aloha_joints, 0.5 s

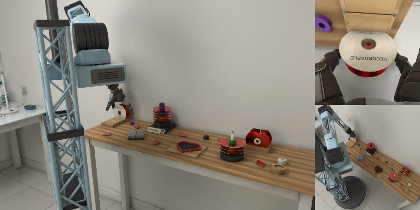R joints -87 69 -24 102 -30 -8 -10, 387 635 877, 35 24 -91, -53 85 2, 130, tips 0 -78 176, 30 125 157, 0 76 179, -30 124 157. Torso joints 756. Camera -195 -1181 1403, 42 87 -25, 90 -44 -3
[-1.523, 1.199, -0.416, 1.787, -0.522, -0.142, -0.169, 0.85, 0.000, -0.078, 0.176, 0.030, 0.125, 0.157, 0.000, 0.076, 0.179, -0.030, 0.124, 0.157, 0.756]

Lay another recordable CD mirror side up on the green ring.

[-1.526, 1.202, -0.418, 1.786, -0.520, -0.145, -0.168, 0.78, 0.000, -0.073, 0.176, 0.030, 0.125, 0.157, 0.000, 0.069, 0.178, -0.030, 0.125, 0.157, 0.756]
